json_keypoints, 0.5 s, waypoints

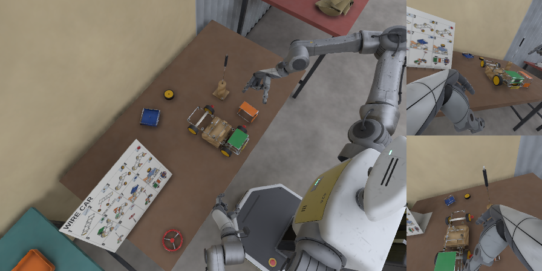R 514 -278 250, -11 74 -66, 90 -21 -38, 71, tips 9 -9 133, 16 109 135, 7 47 80, -11 44 71. L 344 141 93, 0 -77 -64, -100 0 0, 39, tips 12 -13 134, 16 -89 135, 7 -47 80, -11 -43 72. Base. Camera 367 336 1204, 21 -31 -93, -81 -58 1
{"right": {"points": [526.8, -366.9, 329.4, 473.0, -268.4, 267.2, 555.1, -287.4, 232.8], "thumb": [8.9, -9.1, 133.3], "index": [16.1, 109.5, 135.1], "middle": [6.6, 46.8, 79.9], "ring": [-10.8, 43.6, 71.3]}, "left": {"points": [343.7, 233.4, 170.5, 314.1, 141.4, 93.5, 373.4, 141.4, 93.4], "thumb": [12.4, -12.8, 134.0], "index": [16.4, -89.2, 135.3], "middle": [6.6, -47.4, 80.2], "ring": [-10.8, -43.4, 71.9]}, "base": [0.0, 0.0, 0.000]}

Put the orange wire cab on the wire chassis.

{"right": {"points": [506.9, -379.9, 246.0, 468.2, -313.6, 143.1, 558.3, -327.3, 140.8], "thumb": [9.0, -9.2, 133.6], "index": [16.1, 111.6, 134.4], "middle": [6.6, 47.0, 79.7], "ring": [-10.9, 44.0, 70.6]}, "left": {"points": [343.7, 233.7, 170.4, 313.9, 141.5, 93.5, 373.6, 141.6, 93.5], "thumb": [12.7, -13.2, 134.1], "index": [16.7, -89.4, 135.2], "middle": [6.7, -47.0, 80.3], "ring": [-10.8, -44.1, 71.4]}, "base": [-0.2, 0.1, 0.000]}
